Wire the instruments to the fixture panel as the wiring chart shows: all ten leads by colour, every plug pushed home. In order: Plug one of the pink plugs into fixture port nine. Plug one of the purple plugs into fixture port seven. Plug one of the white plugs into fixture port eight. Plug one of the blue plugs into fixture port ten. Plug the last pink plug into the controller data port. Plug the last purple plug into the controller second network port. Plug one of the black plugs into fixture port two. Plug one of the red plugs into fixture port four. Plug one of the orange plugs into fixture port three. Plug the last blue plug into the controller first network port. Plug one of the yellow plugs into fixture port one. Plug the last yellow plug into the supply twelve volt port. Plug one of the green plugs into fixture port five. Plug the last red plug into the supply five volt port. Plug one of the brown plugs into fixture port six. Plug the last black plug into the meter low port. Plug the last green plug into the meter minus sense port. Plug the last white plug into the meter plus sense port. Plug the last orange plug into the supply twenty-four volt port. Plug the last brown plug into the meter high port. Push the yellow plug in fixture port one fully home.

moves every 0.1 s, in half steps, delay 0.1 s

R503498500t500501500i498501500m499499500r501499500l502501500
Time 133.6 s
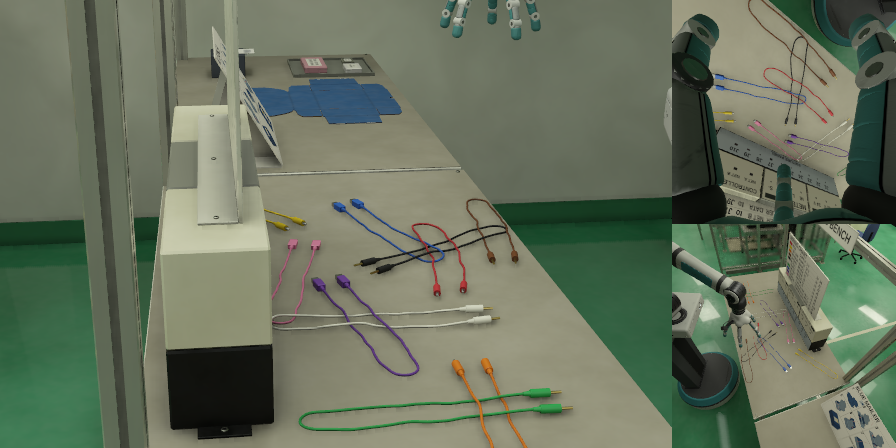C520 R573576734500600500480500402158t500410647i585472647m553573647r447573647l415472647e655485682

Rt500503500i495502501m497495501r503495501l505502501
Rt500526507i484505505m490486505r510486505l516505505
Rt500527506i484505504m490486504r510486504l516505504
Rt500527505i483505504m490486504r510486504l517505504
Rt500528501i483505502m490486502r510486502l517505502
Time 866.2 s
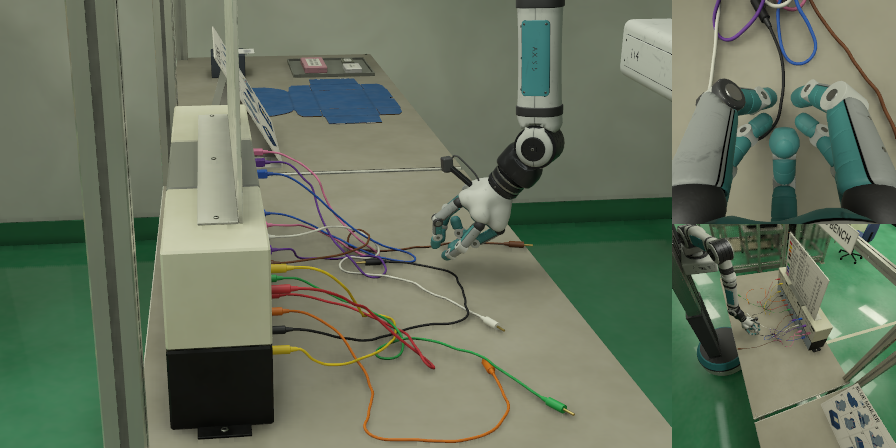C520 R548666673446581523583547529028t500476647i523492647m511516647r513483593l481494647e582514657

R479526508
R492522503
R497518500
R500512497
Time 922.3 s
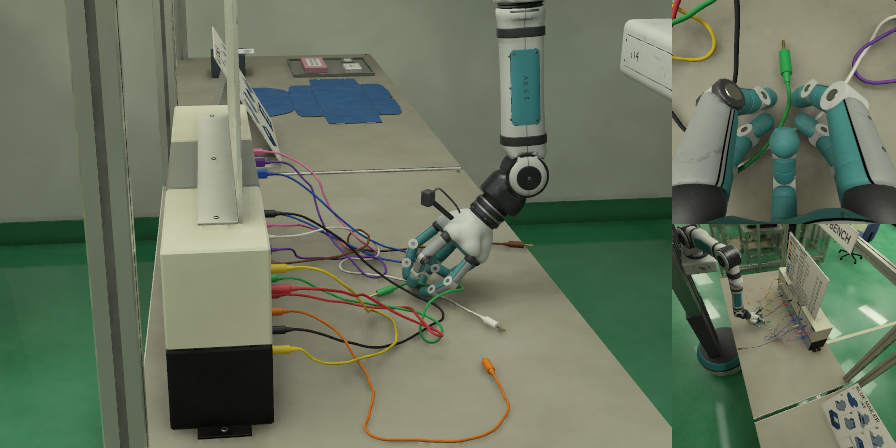C520 R537671646434574490550554567027t500476647i523492647m511516647r513483593l481494647e577522655

hold
hold
hold
hold
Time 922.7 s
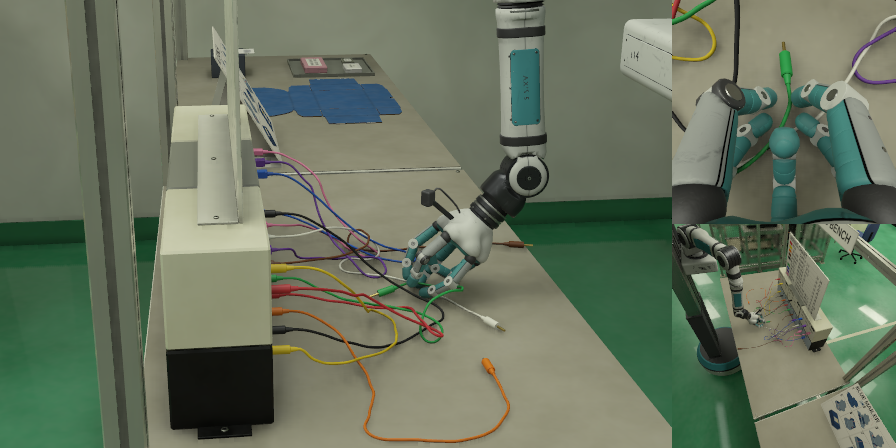C520 R537671646434574490550554567028t500476647i523492647m512516647r513483593l481494647e577522655

hold
R501494499
R501488499
R500480500500498503500
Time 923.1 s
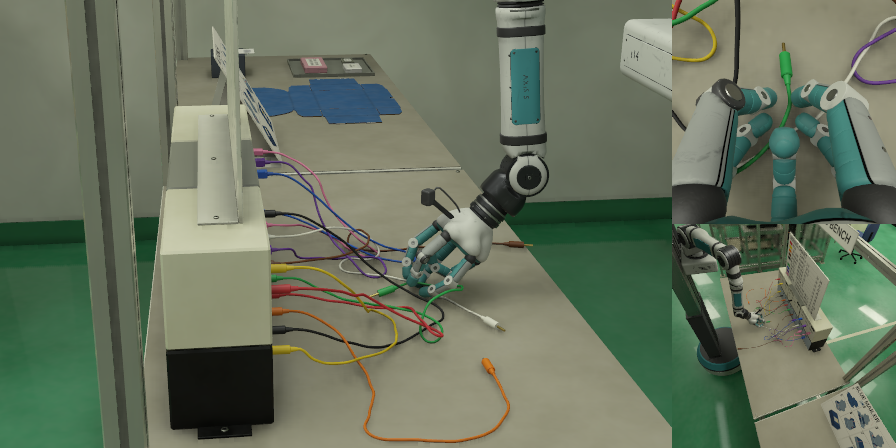C520 R536670646434574490550554567028t500476647i523492647m512516647r513483593l481494647e577522655

R500476500500496506500
R499472501499494510500
R496472504498492514500
R496478504498492514500
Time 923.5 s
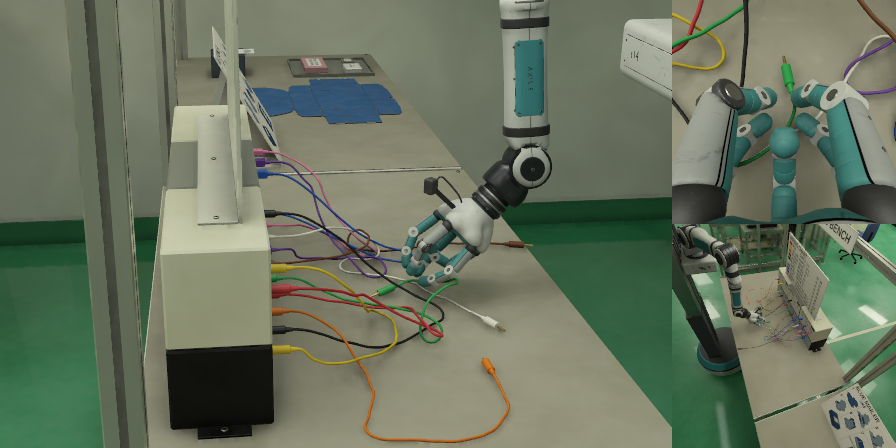C520 R536664647430570486544558569028t500476647i523492647m512516647r513483593l481494647e580519656

R497484503498494511500
hold
hold
R501498499
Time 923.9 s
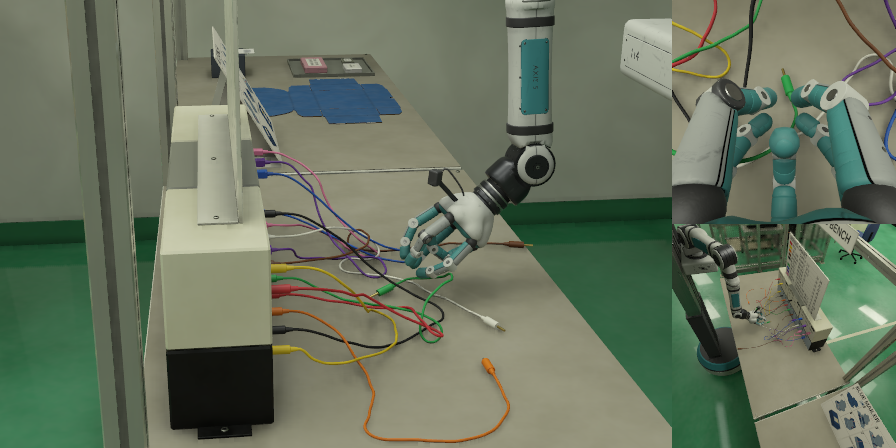C520 R535662647427566484539561569028t500476647i523492647m512516647r513483593l481494647e581519657

hold
hold
hold
hold
